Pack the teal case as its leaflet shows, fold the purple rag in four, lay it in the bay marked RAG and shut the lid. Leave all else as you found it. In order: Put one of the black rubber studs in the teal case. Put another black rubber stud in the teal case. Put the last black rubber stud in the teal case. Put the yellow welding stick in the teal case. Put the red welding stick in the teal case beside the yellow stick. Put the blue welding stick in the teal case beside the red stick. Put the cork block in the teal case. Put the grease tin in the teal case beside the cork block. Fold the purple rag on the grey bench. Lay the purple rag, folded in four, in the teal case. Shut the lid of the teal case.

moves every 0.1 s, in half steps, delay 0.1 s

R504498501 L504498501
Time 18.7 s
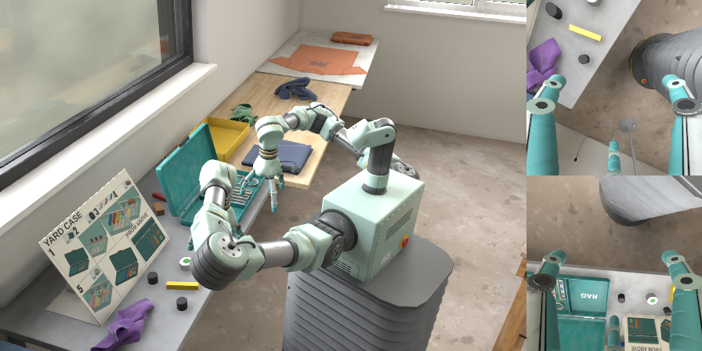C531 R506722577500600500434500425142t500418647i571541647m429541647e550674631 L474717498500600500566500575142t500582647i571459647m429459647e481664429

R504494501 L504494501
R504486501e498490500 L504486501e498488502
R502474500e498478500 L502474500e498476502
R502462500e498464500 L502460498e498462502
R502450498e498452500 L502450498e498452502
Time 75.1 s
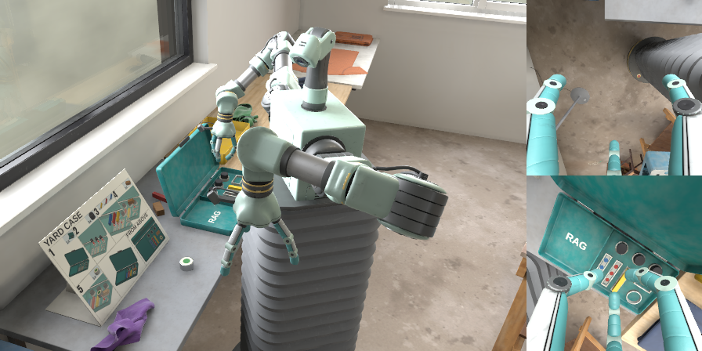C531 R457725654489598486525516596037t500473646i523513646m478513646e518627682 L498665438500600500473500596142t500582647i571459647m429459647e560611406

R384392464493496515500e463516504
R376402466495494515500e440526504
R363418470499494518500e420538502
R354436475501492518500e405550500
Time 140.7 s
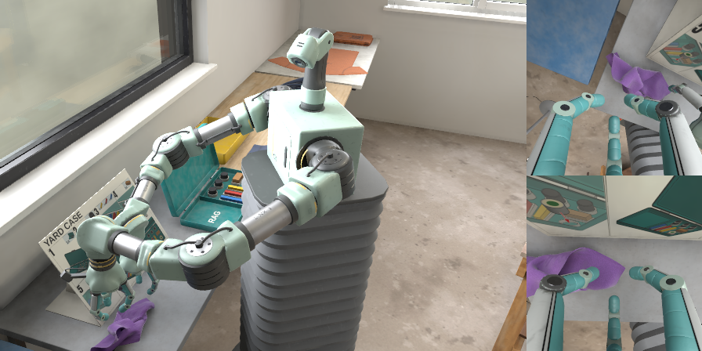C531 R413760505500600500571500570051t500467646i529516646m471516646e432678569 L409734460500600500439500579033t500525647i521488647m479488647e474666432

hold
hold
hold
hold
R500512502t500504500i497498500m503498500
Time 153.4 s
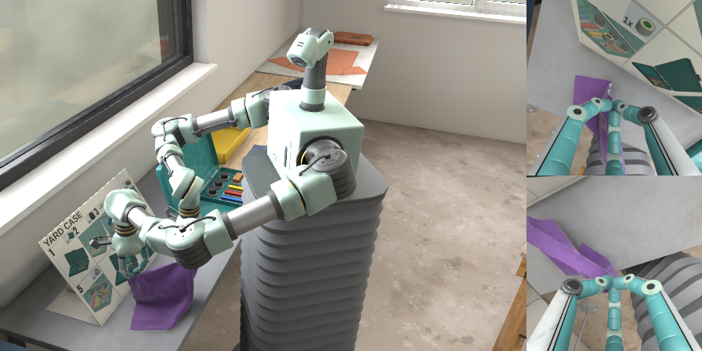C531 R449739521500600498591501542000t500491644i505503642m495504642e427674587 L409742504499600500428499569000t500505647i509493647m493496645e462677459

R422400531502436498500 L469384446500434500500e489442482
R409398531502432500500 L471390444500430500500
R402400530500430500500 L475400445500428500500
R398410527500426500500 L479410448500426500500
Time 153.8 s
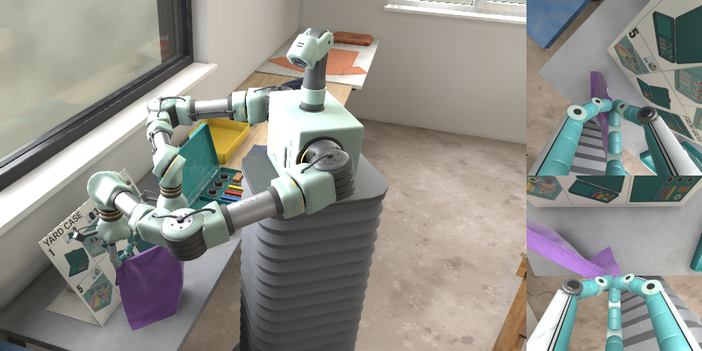C531 R434722526500600500566500575000t500491644i505502642m495504642e423653595 L403722495500600500406499533000t500505647i508493647m492496645e461665453

R395424522500426500500 L484424451500426500500e496448487
R406440518500432500500i476487480m524486479 L489440459500434500500
R422456515500446500500 L493456468498446500500
R448472509500462500500 L496472477498464500500
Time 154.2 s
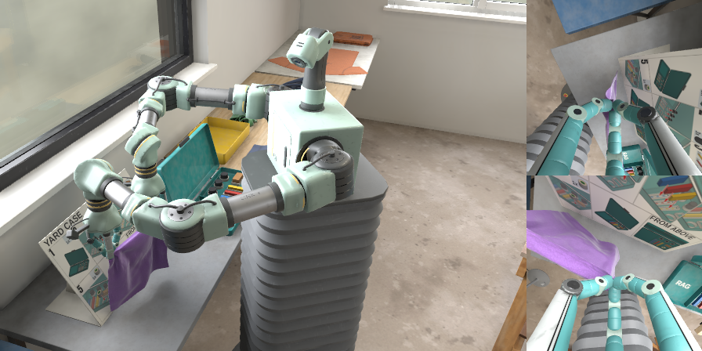C531 R419712529500600500537500593000t500491644i505502642m495503642e423643599 L400712488500600501400500499000t500505647i508493647m492497645e461659451

R472486507 L500486488498480500500
L501494492
hold
hold
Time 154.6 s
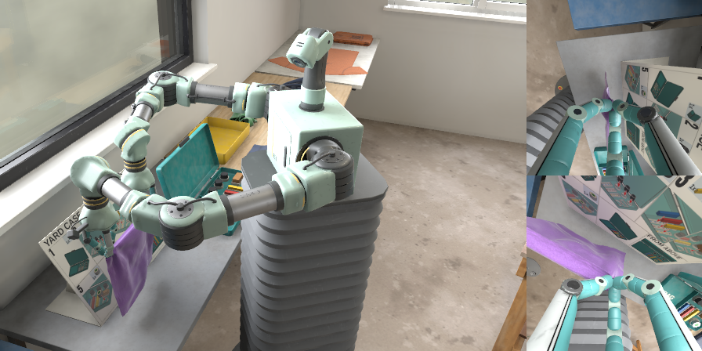C531 R414709530501600499525501597000t500490644i505502642m495503642e424639599 L400710487500600500401500487000t500505647i508493647m492497645e461657450

hold
hold
hold
hold
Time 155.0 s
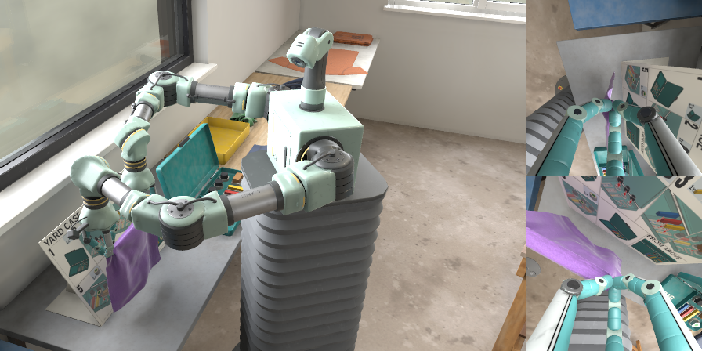C531 R413709530500600499525501597000t500490644i505502642m495503642e424639599 L400709486500600500401500487000t500505647i508493647m492497645e461657450

hold
hold
hold
hold
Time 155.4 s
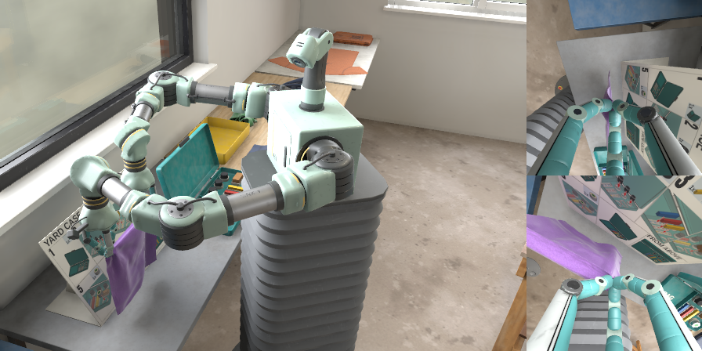C531 R413709530500600499525501597000t500490644i505502642m495503642e424639599 L400709486500600500401500487000t500505647i508493647m492497645e461657450

hold
hold
hold
hold
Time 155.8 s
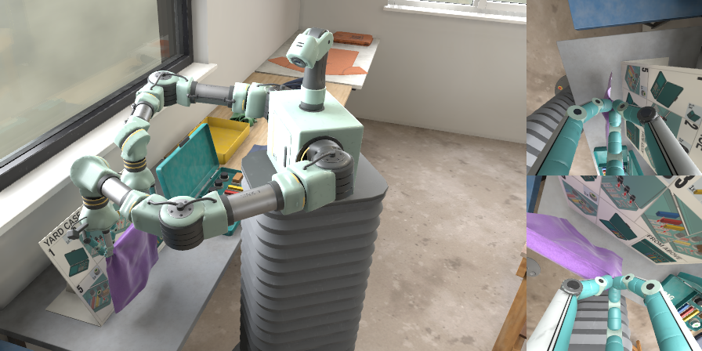C531 R413709530500600499525501597000t500490644i505502642m495503642e424639599 L400709486500600500401500487000t500505647i508493647m492497645e461657450

hold
hold
hold
hold
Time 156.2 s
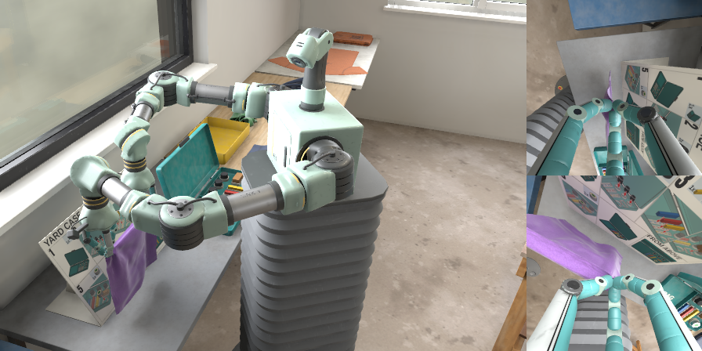C531 R413709530500600499525501597000t500490644i505502642m495503642e424639599 L400709486500600500401500487000t500505647i508493647m492497645e461657450

hold
hold
hold
hold
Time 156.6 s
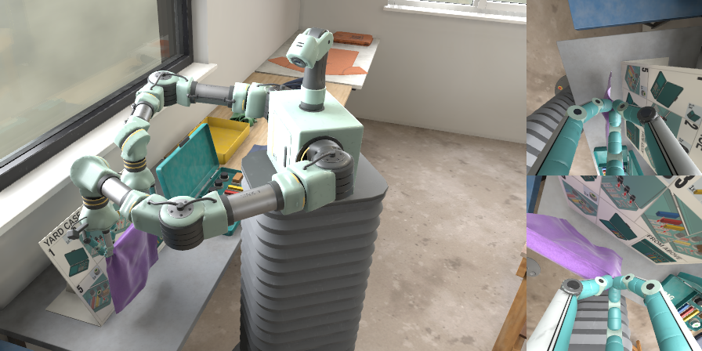C531 R413709530500600499525501597000t500490644i505502642m495503642e424639599 L400709486500600500401500487000t500505647i508493647m492497645e461657450

hold
hold
hold
hold
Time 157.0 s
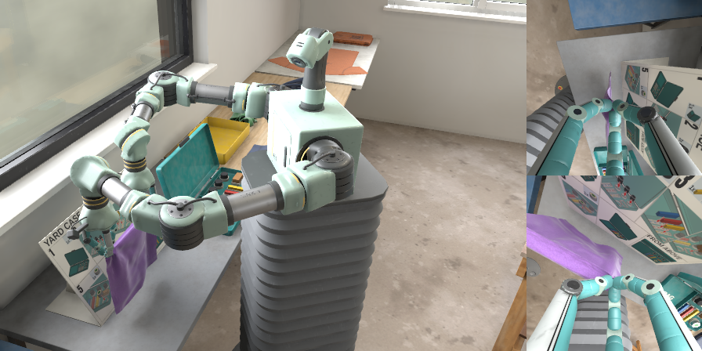C531 R413709530500600499525501597000t500490644i505502642m495503642e424639599 L400709486500600500401500487000t500505647i508493647m492497645e461657450

hold
hold
hold
hold
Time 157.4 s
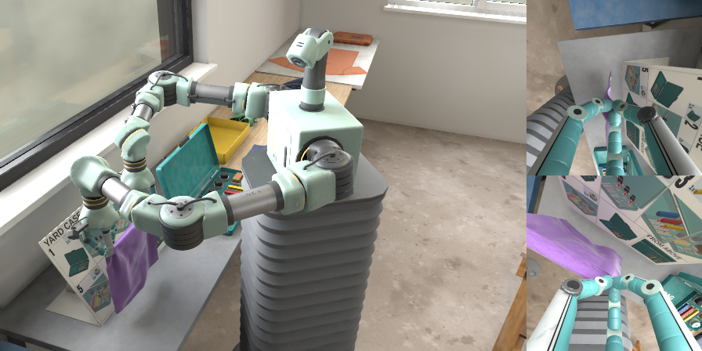C531 R413709530500600499525501597000t500490644i505502642m495503642e424639599 L400709486500600500401500487000t500505647i508493647m492497645e461657450

hold
hold
hold
hold
hold
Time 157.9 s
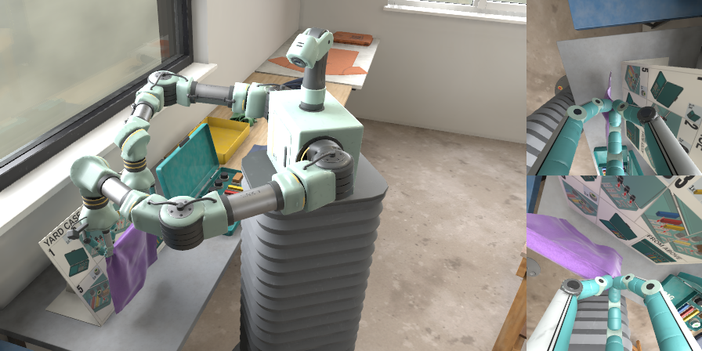C531 R413709530500600499525501597000t500490644i505502642m495503642e424639599 L400709486500600500401500487000t500505647i508493647m492497645e461657450

hold
hold
hold
R508504503 L505502497
R516516499 L515514493
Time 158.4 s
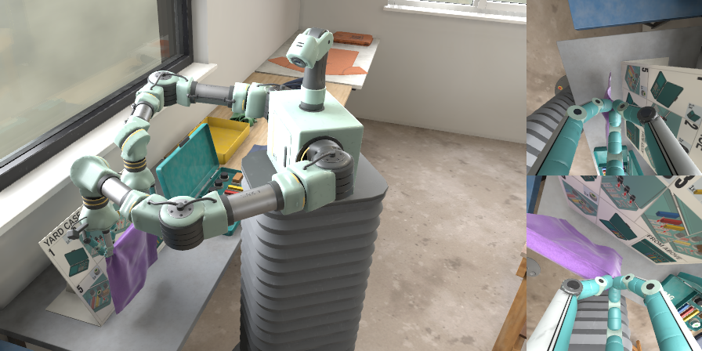C531 R413709530500600499525501597000t500490644i505502642m495503642e424639599 L400709486500600500401500487000t500505647i508493647m492497645e461657450

R531532495 L528530489
R553556487502500500500 L548556482
R570576482 L565574477
R581588477 L578590471
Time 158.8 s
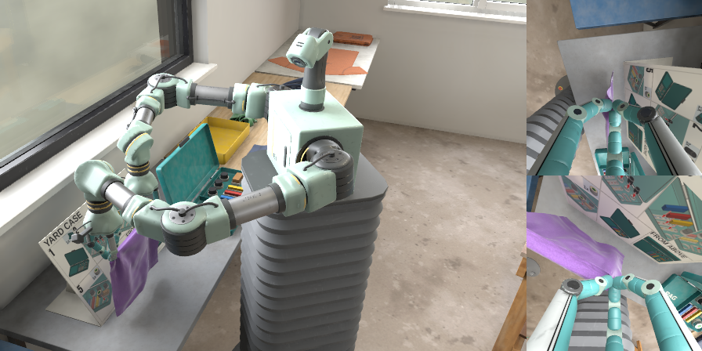C531 R417713529500600499525501597000t500490644i505502642m495503642e423642598 L403713486500600500401500487000t500505647i508493647m492497645e463660447

R587594477 L584594470
R589596477 L586596470
R589598477 L586596472e559562449
R589596479 L586596474e561558454
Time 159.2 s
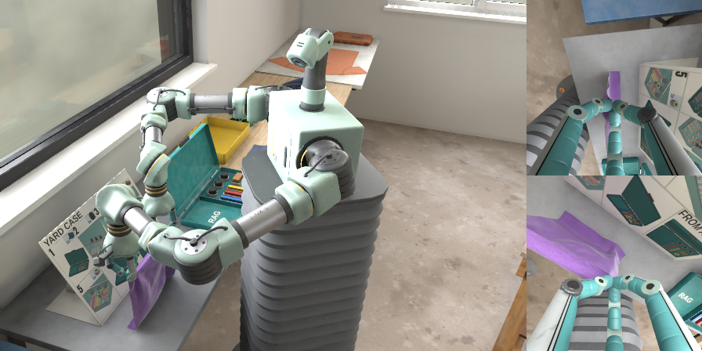C531 R429727525500600500524500597000t500490644i505502642m495503642e423652593 L416728481500600500401500487000t500505647i508493647m492497645e471671437

R591596479 L586594474
R593590478 L588590473
R597584476 L592582471
R602572473 L597572468
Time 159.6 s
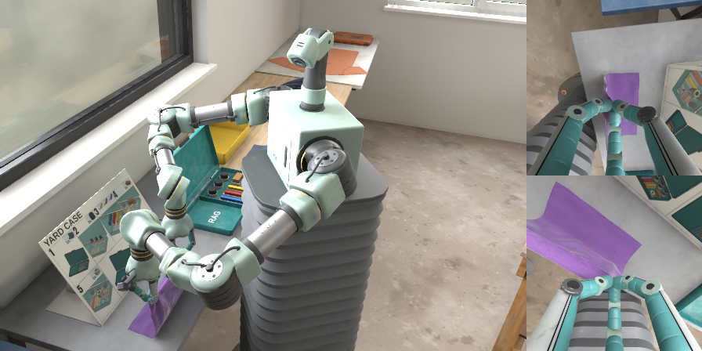C531 R443743521500600500525500597000t500490644i505502642m495503642e425664586 L429743477500600500401500487000t500505647i508493647m492497645e481680430

R604560473e528570444 L599560468
R593546478e527560450 L590546471
R578532483 L573532478
R552518493 L547518486
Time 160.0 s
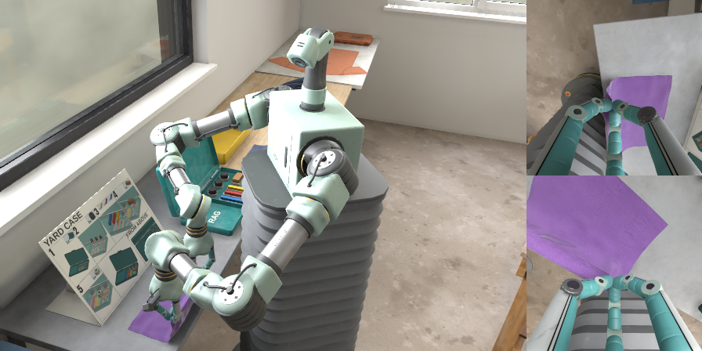C531 R459754515500600500524500597000t500490644i505502642m495503642e430677575 L446754472500600500401500486000t500505647i508493647m492497645e496687421

R529508499
hold
hold
hold
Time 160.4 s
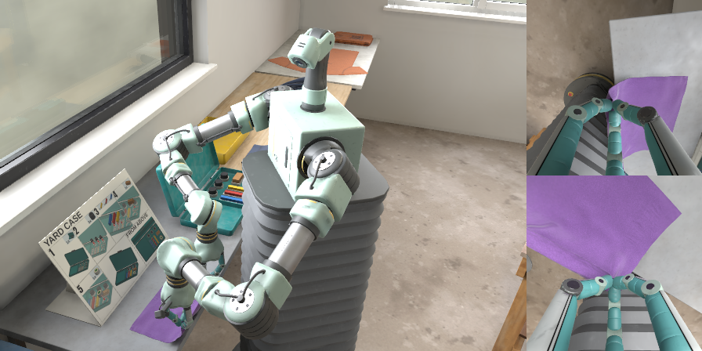C531 R463755514500600500524500597000t500490644i505502642m495503642e431678573 L450756470500600500401500487000t500505647i508493647m492497645e498688420

hold
hold
hold
hold
R503500507 L498500502
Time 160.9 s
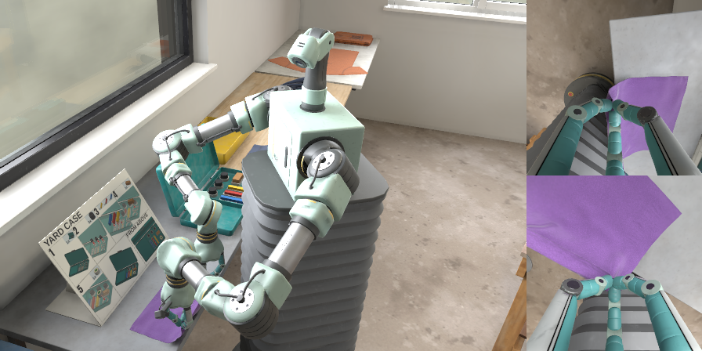C531 R463756514500600500524500597000t500490644i505502642m495503642e431678573 L450756470500600500401500487000t500505647i508493647m492497645e498688420

R490500512500502500500 L482498509500502500500
R472498522500504500500 L462496518
R445496535500506500500 L434496531500506500500
R423498546500506500500 L411496544
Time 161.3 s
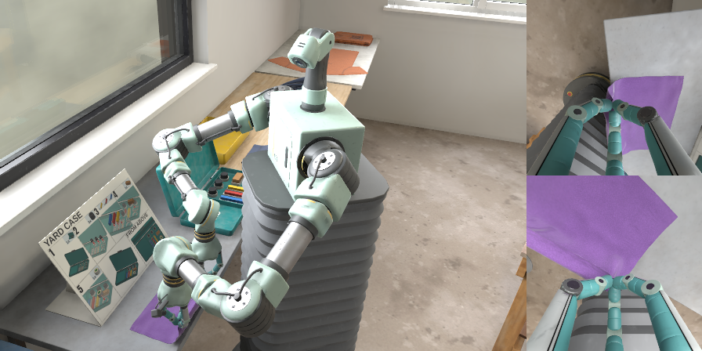C531 R461755515500600500525500597000t500490644i505502642m495503642e430678575 L447756472500600501401500487000t500505647i508493647m492497645e496688421

R412506550500506500500 L400504550498508502500
R410518549500506500500 L400514550
R419530545 L410528541498506502500
R426540538502504500500 L419540535e440506577
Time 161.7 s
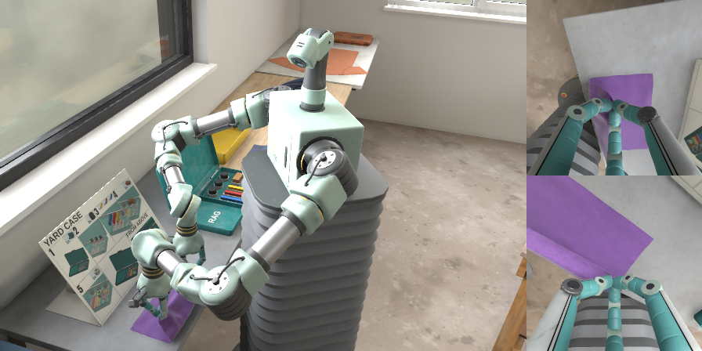C531 R444757523500600499529501596000t500490644i505502642m495503642e428675588 L429758480500600500400500490000t500505647i508493647m492497645e482688435

R438548532 L430548529500504502500e449508574
R445554527 L439552524
R453554524 L448550519
R462548522 L457544515
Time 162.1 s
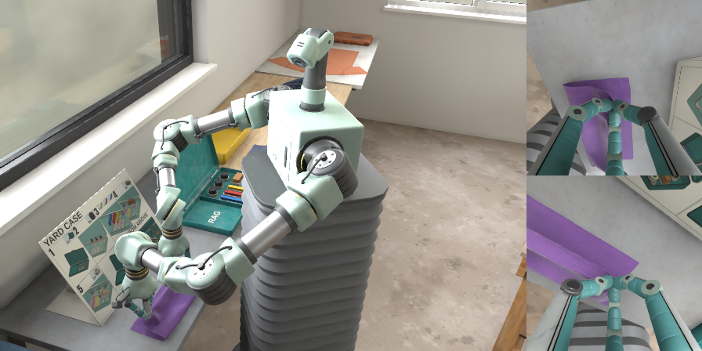C531 R435764527500600500529500596000t500490644i505502642m495503642e428677591 L419765484500600500400500491000t500505647i508493647m492497645e476689443

R475532516 L472530509
hold
hold
hold
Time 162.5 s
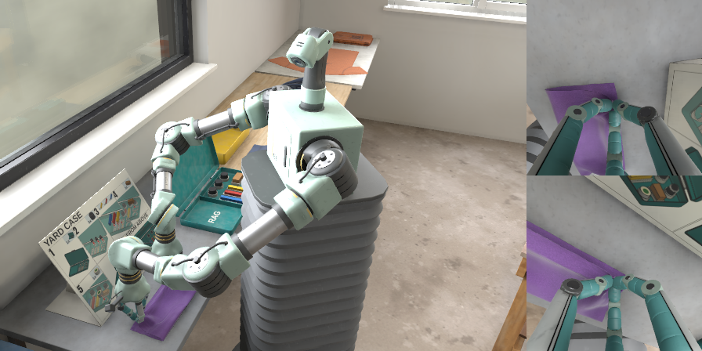C531 R430769529500600500529500596000t500490644i505502642m495503642e429680593 L414770486500600500400500491000t500505647i508493647m492497645e473691451

hold
hold
Rt500521486i477488480m523486480 Lt500472479i468521470m530516474
Rt500510493i488494490m512493490 Lt500486488i480514483m518510486
Rt500490501i509506502m492504501 Lt500510497i503500496m496497498
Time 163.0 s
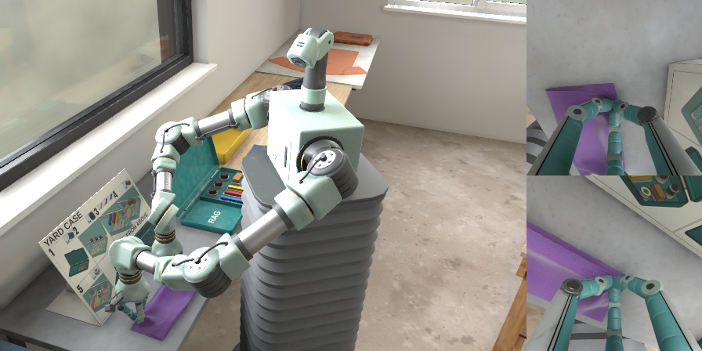C531 R430769529500600500529500596000t500490644i505502642m495503642e429680593 L414770486500600500400500492001t500505647i508493647m492497645e473691451

Rt500478503i522514505m478512504 Lt500523499i519491500m481487502
Rt500477504i523515505m478514505 Lt500525500i522488501m478484503
Ri516510503 Lt500519501i518490503m482488503
Lt500508501i508496501m493495501
